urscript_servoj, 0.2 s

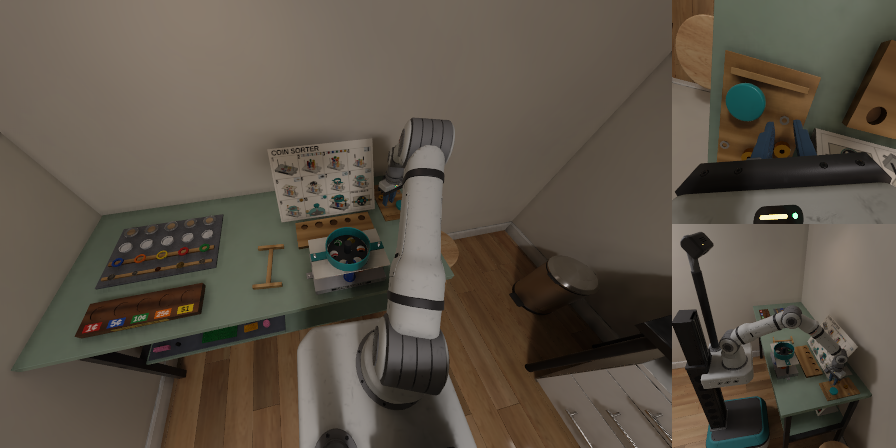R joints 17 55 79 0 47 -41, 672 -190 42, -1 0 -100, -41 91 0, 26. Torso joints 522. Base. Camera 0 139 748, 63 -9 -77, -14 -99 0
servoj([0.2995, 0.9533, 1.3761, -0.0070, 0.8187, -0.7182])
rq_move(194)
set_torso([0.522])
set_base([0.000, 0.000, 0.0000])

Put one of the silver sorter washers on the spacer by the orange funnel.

servoj([0.2995, 0.9567, 1.3738, -0.0070, 0.8176, -0.7181])
set_base([0.000, 0.000, 0.0004])
